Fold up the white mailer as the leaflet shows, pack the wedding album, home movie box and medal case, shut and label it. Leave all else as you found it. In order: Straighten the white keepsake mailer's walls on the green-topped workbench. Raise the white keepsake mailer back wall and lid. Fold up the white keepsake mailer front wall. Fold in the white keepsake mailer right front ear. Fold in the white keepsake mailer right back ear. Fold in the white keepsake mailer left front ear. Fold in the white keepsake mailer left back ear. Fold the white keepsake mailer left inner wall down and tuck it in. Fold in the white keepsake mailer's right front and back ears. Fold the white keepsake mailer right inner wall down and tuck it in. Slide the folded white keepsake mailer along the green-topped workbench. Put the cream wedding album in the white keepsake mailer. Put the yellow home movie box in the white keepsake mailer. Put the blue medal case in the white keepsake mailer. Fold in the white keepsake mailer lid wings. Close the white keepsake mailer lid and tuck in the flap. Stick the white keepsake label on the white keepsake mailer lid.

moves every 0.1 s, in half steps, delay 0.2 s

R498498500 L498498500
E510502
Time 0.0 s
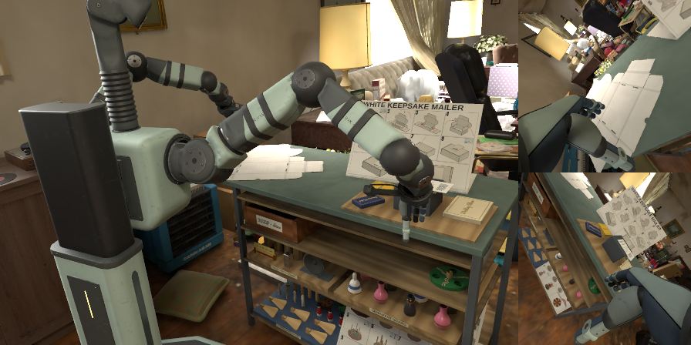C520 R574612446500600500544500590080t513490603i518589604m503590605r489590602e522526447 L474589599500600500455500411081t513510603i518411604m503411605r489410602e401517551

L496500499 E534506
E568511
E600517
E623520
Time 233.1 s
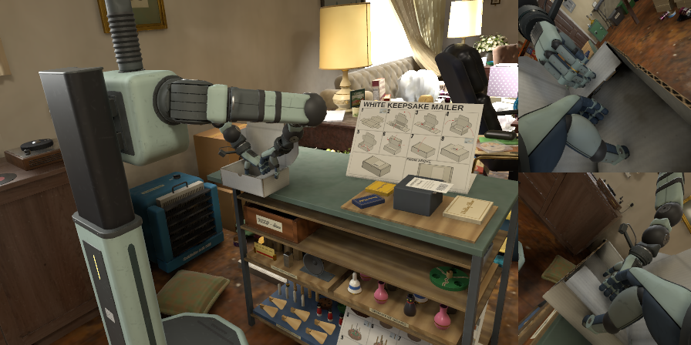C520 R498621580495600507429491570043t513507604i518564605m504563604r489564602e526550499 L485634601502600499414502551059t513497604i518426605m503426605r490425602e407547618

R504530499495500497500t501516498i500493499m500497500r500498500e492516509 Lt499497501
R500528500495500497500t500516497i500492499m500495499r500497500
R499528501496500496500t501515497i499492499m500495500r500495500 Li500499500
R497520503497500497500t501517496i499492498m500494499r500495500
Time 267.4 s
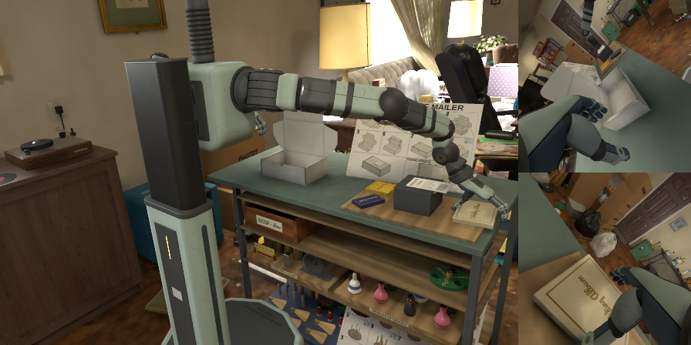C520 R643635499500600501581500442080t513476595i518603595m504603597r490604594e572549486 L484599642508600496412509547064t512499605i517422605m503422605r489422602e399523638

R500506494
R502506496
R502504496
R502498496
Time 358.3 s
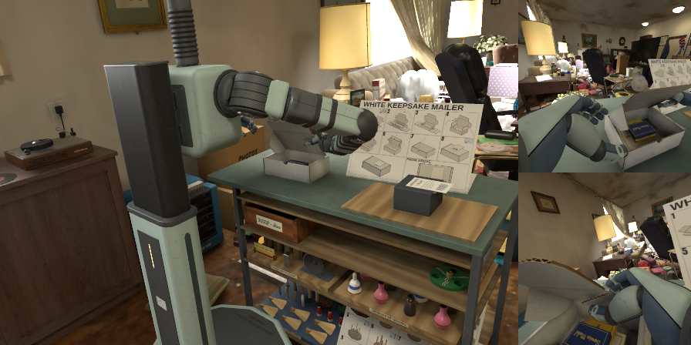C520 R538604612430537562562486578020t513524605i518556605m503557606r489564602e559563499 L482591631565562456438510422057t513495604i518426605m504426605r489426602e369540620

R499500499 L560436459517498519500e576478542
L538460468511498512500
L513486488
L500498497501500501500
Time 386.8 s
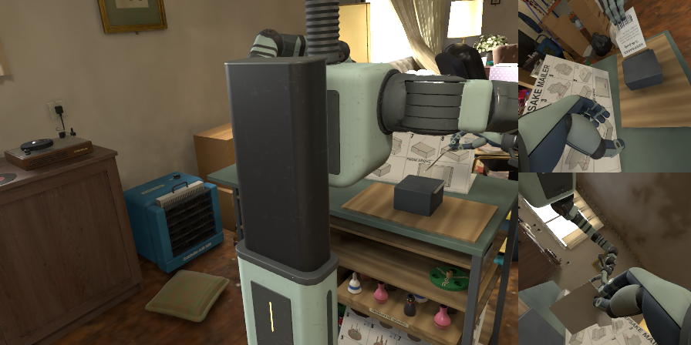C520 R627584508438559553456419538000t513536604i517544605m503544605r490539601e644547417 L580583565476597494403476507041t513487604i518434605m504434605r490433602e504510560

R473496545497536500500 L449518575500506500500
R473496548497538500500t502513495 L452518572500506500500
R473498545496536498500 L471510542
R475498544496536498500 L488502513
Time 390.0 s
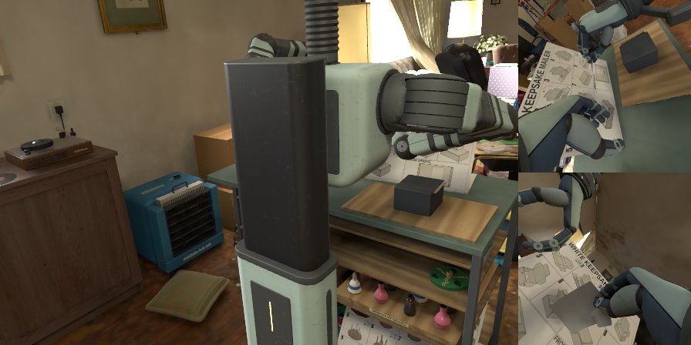C520 R604584561534567566531426560000t512536604i516544605m503544605r490539601e626558464 L570587581475597496404476513041t513487604i518434605m504434605r490433602e499513561

B494523494
B493531492
R494498500 B491538490
B489545489
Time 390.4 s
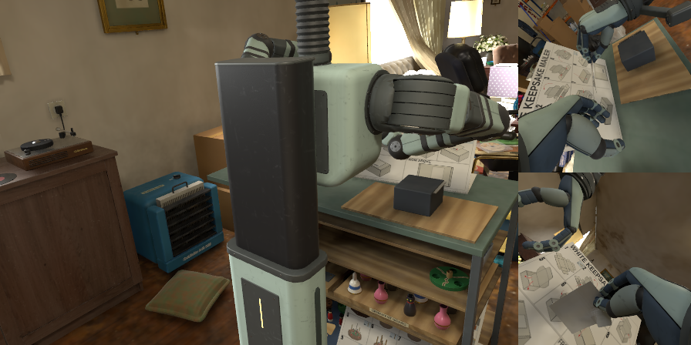C520 R599584563535567565532426559000t512536604i516544605m503544605r490539601e621558466 L566587584475597496404476514041t513487604i518434605m504434605r490433602e495513564

B488550487
B487555486
B486558485
Rt500512495 B485563484
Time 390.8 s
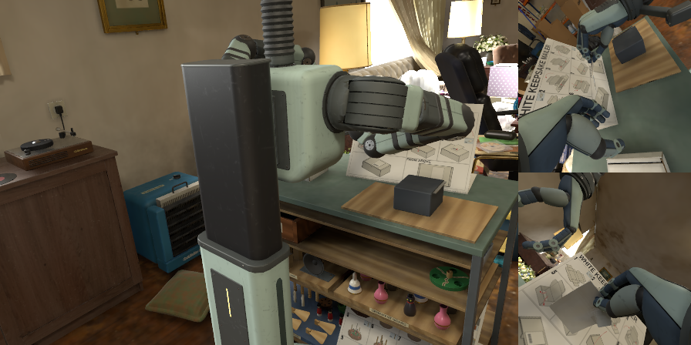C520 R588584569537567564534426558000t512536604i516544605m503544605r490539601e605558472 L555587591475597497404476517041t513487604i518434605m504434605r490433602e483513574

B485565483
B485566483
B485566483
B485565483
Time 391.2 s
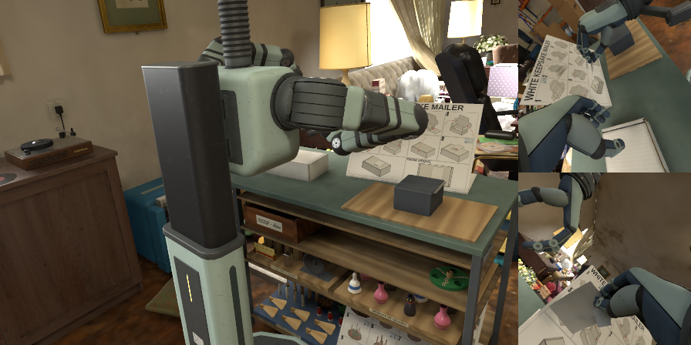C520 R567583580540567562537426556000t512536604i516544605m503544605r490539601e583558481 L535587604475597498405476522041t513487604i518434605m504434605r490433602e466513589

B485563483
B486560484
B487555486
B488551487
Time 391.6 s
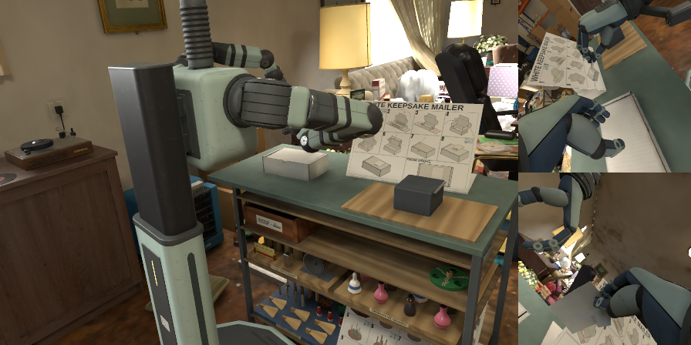C520 R549584592544567560539426554000t512536604i516544605m503544605r490539601e560558492 L519587617475597499407476527041t513487604i518434605m504434605r490433602e448513605

B489546488
B490541489
B492533491
B494525493
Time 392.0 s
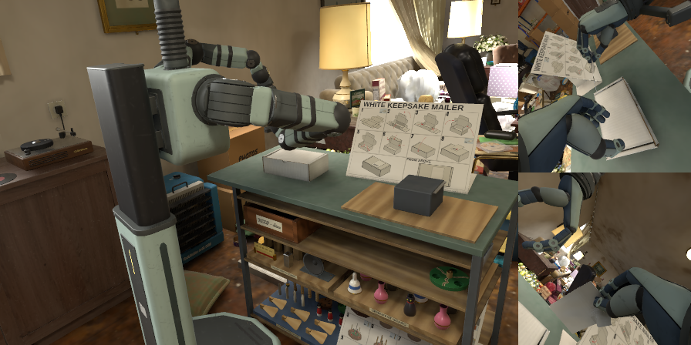C520 R537584600546567558541426553000t512536604i516544605m503544605r490539601e542558501 L508587627475597500408476530041t513487604i518434605m504434605r490433602e435513619

B496518495
B498510498
hold
hold
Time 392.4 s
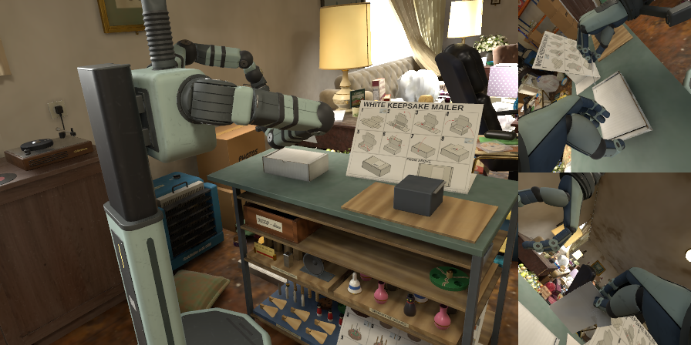C520 R530583606547567557542426552000t512536604i516544605m503544605r490539601e532558506 L501587633475597501408476532041t513487604i518434605m504434605r490433602e428513627

hold
hold
hold
hold
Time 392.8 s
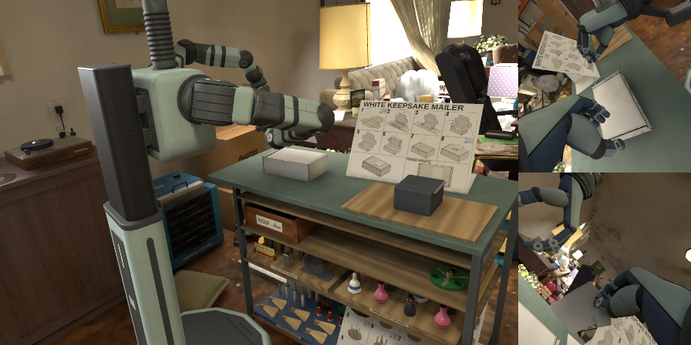C520 R530584605547567558543426552000t512536604i516544605m503544605r490539601e532558507 L501587633475597501408476532041t513487604i518434605m504434605r490433602e428513627

hold
Rt500511496i501489495m501495497
hold
hold
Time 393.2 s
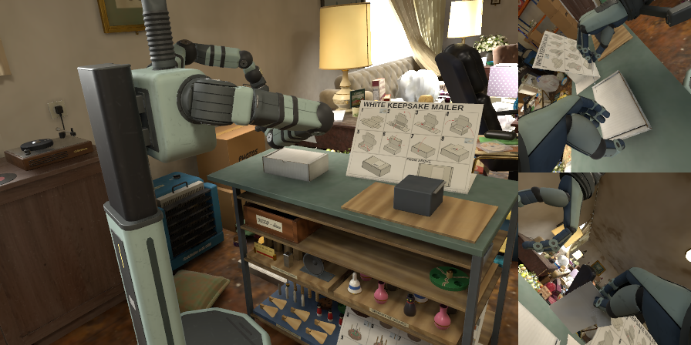C520 R530584606547567557542426552000t512536604i516544605m503544605r490539601e532558507 L501587633475597501408476532041t513487604i518434605m504434605r490433602e427513628

R495514524i499491496 L531522505
R492528548 L564546515
R492536561 L579558521
R493534557501500498500 L576554519
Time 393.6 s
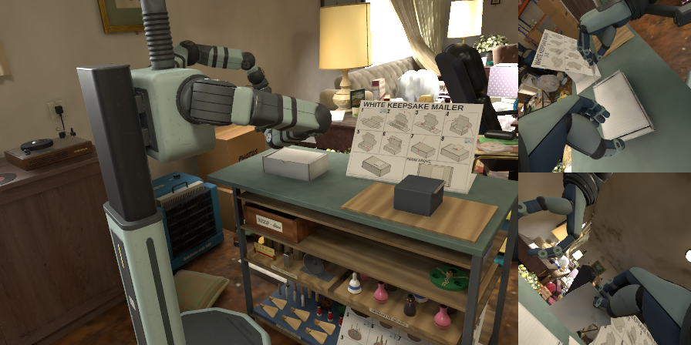C520 R529585609547567558542426552000t512536604i517544605m504544605r490539601e531559508 L505590634475597501408476532041t513487604i518434605m504434605r490433602e430514627

R493528532 L544532508503502500500
R494520508e484522505 L513508499
R495518496
R498518496
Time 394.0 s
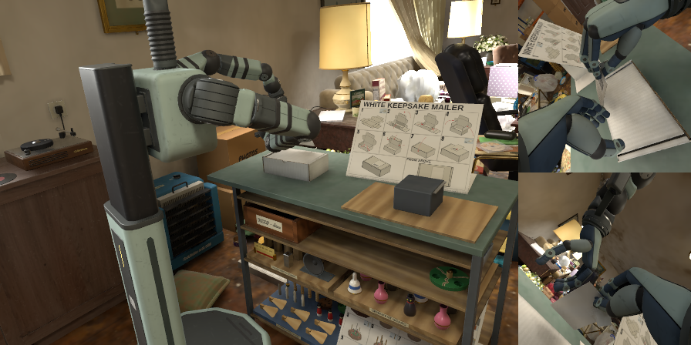C520 R528593620547567557542426552000t512536604i517544605m504544605r490539601e524564516 L518600638474597501409475533041t513487604i518434605m504434605r490433602e448523620

R500510497
hold
hold
hold
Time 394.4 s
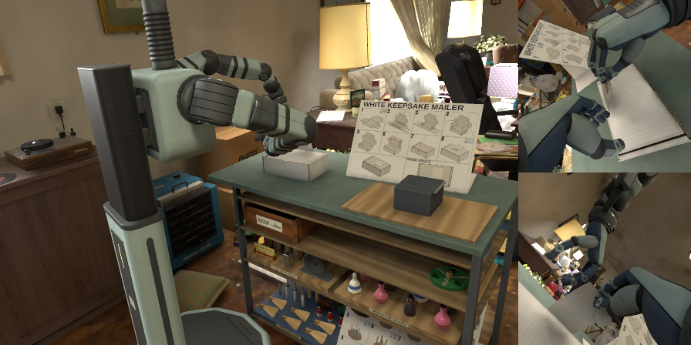C520 R528596619547567557542426552000t512536604i517544605m504544605r490539601e522567516 L518600638475597502409476533041t513487604i518434605m504434605r490433602e448523620

hold
R500498497
hold
R502498497t501512495
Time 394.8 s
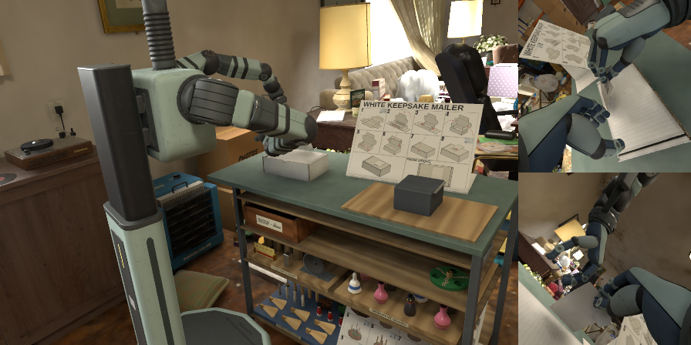C520 R528596619547567557542426552000t512536604i517544605m504544605r490539601e522567516 L518600637475597502409476533041t513487604i518434605m504434605r490433602e448523620

hold
hold
hold
R494512491
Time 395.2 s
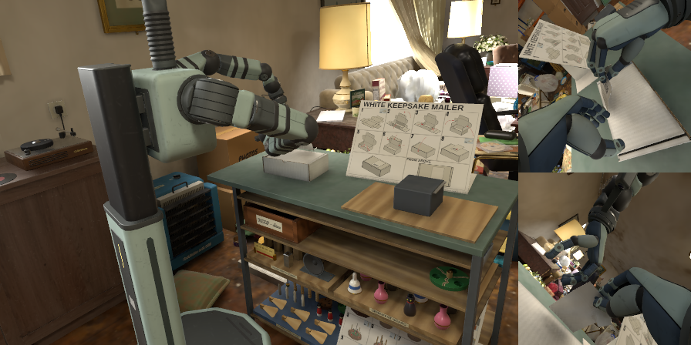C520 R528596619547567557542426552000t512536604i517544605m504544605r490539601e522567516 L518600637475597502409476533041t513487604i518434605m504434605r490433602e448523620

R489528484
R484532478
R481530476
R481530476
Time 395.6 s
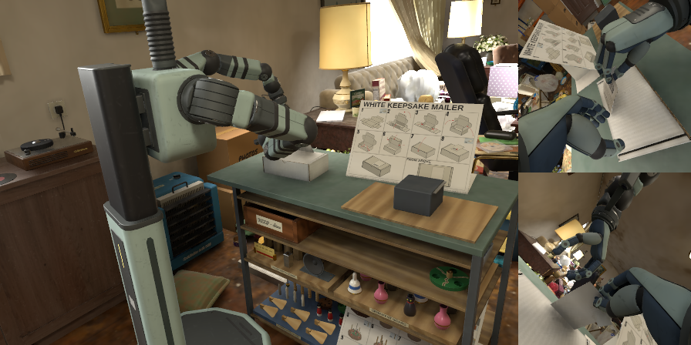C520 R527600618547567557542426552000t512536604i517544605m504544605r490539601e522568516 L518600637475597502409476533041t513487604i518434605m504434605r490433602e448523620

R484532478
R487534481
R489536482e485526494
R491538486
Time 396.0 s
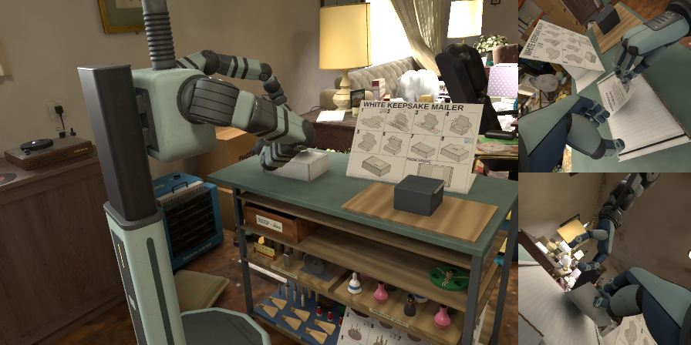C520 R523607613547567558542426552000t512536604i517544605m504544605r490539601e520570516 L518600637475597502409476533041t513487604i518434605m504434605r490433602e448523620

R493534490
R495522494
hold
hold
